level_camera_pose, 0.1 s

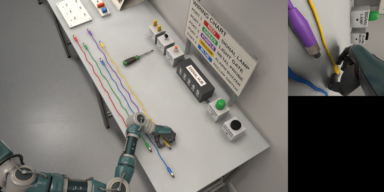R 119 1299 504, 34 72 -61, 87 0 49, 13, tips 17 27 106, 18 66 107, 6 43 74, -10 40 67, -22 39 60. Base. Camera 1300, 0 86 52, 100 0 0
R530825376534572439587500549013t500500500i500500500m500500500r500500500l500500500 B500500500

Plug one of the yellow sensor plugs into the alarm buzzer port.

R530826376534572439587500549013t501500501
